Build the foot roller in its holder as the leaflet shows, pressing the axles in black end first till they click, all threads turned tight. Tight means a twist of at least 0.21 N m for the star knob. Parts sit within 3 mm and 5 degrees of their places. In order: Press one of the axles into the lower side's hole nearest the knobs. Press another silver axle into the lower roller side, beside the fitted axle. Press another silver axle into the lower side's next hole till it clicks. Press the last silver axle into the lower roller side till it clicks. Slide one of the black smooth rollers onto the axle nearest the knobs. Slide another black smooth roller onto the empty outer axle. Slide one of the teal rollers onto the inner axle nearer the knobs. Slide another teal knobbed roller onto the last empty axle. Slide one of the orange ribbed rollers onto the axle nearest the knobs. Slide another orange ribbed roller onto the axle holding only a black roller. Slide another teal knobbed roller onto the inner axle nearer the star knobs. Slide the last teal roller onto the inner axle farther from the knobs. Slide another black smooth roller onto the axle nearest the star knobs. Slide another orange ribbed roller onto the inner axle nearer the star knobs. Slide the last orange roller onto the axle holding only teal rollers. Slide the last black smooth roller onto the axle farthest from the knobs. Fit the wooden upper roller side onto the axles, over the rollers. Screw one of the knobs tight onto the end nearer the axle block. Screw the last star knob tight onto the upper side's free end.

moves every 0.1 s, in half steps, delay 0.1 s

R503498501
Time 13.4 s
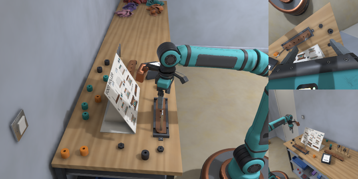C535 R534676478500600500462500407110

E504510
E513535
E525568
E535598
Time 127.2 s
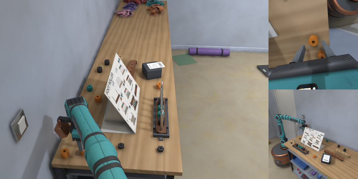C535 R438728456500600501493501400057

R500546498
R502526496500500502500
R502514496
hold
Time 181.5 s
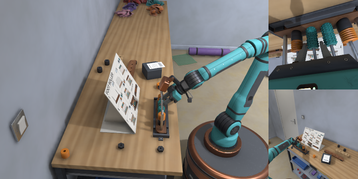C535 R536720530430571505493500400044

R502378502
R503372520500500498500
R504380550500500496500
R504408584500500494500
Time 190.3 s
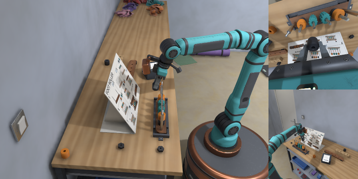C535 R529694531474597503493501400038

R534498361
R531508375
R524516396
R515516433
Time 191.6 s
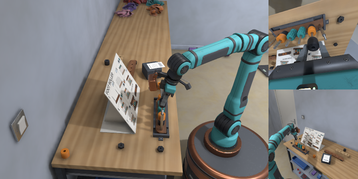C535 R535699502474597502493500400038

R502578500
R504574500
R504548502
hold
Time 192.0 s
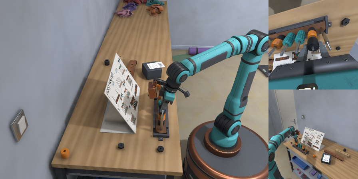C535 R535711502474597502493500400038

R502506502
hold
hold
R502498500500500500510
R502498500500500500506
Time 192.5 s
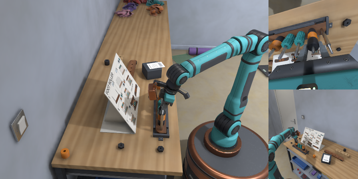C535 R535712502474597502493500400038

hold
hold
R500482500
R494452496
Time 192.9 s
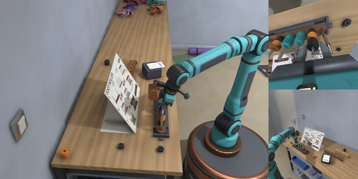C535 R535713502474597502493500400044

R471440484500500504500
R435452465501500508500
R404474447501500512503
R385488438501500514500
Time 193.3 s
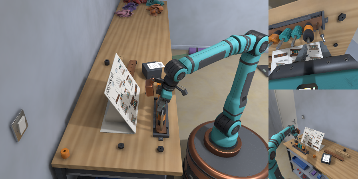C535 R529705499472596502493500400044

R379490437501500516500
R381490436501500516500
R379490435501500516500
R381492435499500516500
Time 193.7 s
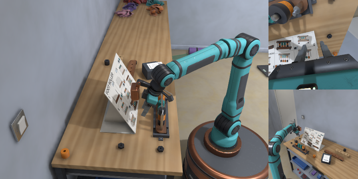C535 R508703488464593503493500400047

R379492435499500516500
R381492435499500516503
R381492435501500518500
R381494435501500518500
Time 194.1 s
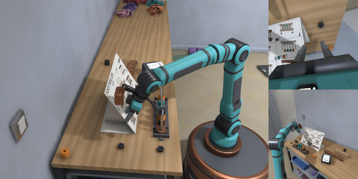C535 R487702477457590503493500400050

R379498439501500518500
R377502441501500516500
R375510445501500516503
R376518447499500518500
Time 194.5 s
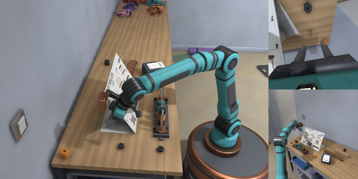C535 R467703466449586504492500400053

R376526453499500518500
R378534457499498518500
R379542463501498518500
R381550467501500518500
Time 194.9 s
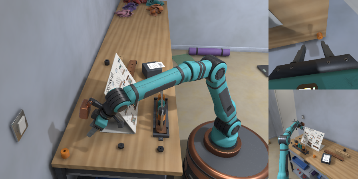C535 R445708458441581504493500400053

R384556472501500518503
R386564478501500516500
R393566484501500516500
R403564489501500514500
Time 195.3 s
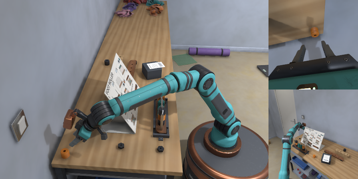C535 R425718453434575505493500400056

R427550493499500512500
R460528497
hold
hold
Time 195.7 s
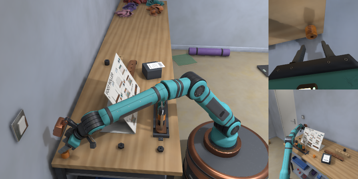C535 R413726452430571505492500400056

hold
hold
R504522500
R504544500
R504554500
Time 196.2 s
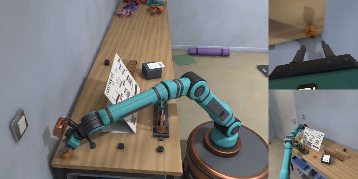C535 R413727452430571505493500400056

R504544500
R504526500
R504512500
hold
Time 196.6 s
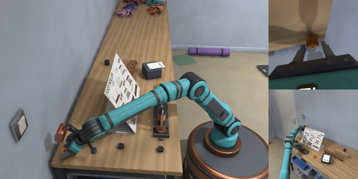C535 R414735452430571505493500400056

hold
hold
R502496502500500502460
R502496502500500502460
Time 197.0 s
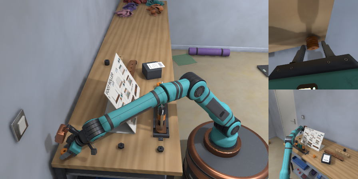C535 R414736452430571505493500400056

R502496502500500500460
R502496500500500500490
R502496500500500500490
R502494502500500500490
hold
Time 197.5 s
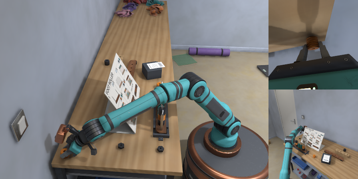C535 R414736451429571505493500400038

hold
R504496500
hold
hold
R502496502
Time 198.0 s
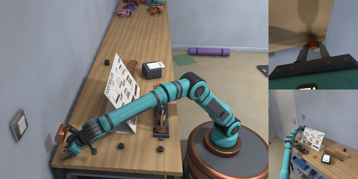C535 R414736452430571505492500400038

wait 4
R504494502
hold
hold
R515466507
R531440514
R564422527
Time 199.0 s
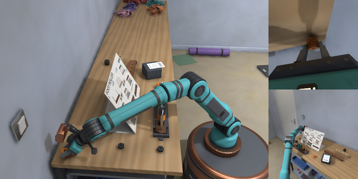C535 R415734452430571505492500400038

R595426539
R616434547
R624438551
R624440551
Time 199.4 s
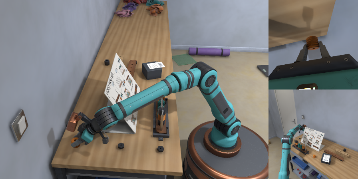C535 R430722458429570505493500400038

R624442551
R624440551
R624440553
R624440553
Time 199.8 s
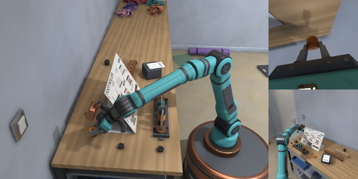C535 R450713467429570505493500400038

R624440551
R624440551
R624440551
R624442555
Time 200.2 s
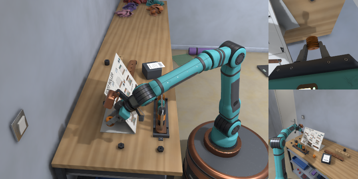C535 R471703475429570505493500400038

R625446557
R625452559
R627460563
R626468569
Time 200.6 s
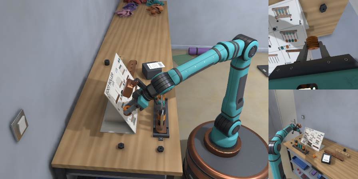C535 R492695485429570505493500400038

R624476573
R622486579
R621496583
R617508588
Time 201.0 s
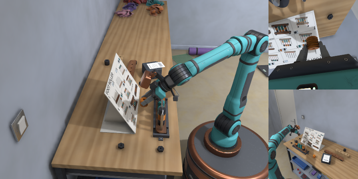C535 R512691497429570505493500400038

R611516588
R601524585
R586526576
R558518552
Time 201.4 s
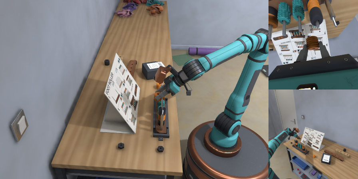C535 R530695512429570505493500400038

hold
R511502507
hold
hold
hold
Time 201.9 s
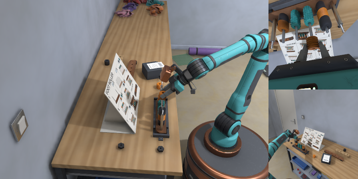C535 R535697516430571505492500400038

hold
R502498500
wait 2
R502504498
R500512498
R500520498
R502532500
R502558500
